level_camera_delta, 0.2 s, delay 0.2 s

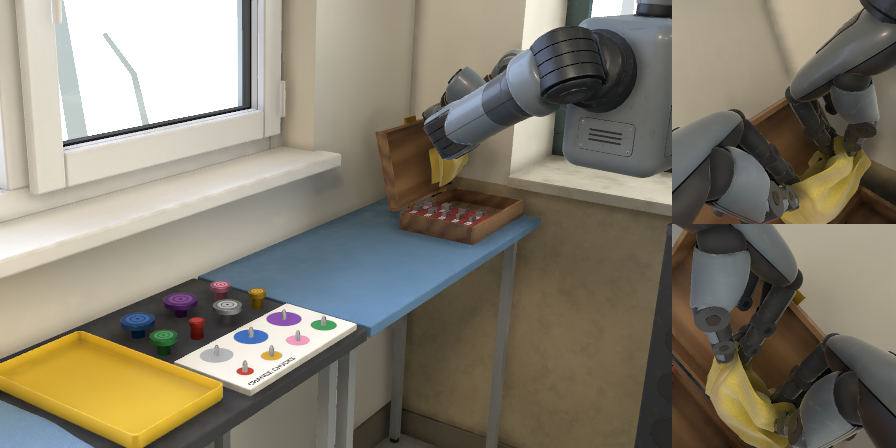R 325 435 2114, -3 100 8, -93 -6 36, 0, tips 11 40 122, 24 51 125, 6 56 125, -14 43 56. L 279 430 2052, 16 93 33, 57 19 -80, 0, tips 16 -39 124, 24 -53 126, 6 -53 121, -14 -43 56. Base. Camera 618, 1 30 95, 100 -3 0

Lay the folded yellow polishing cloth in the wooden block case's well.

R500529490498500506500t511537479i498480489m500481488r500500501 L498527489497499506500t507460477i498527487m500510494r500500500 B500500500
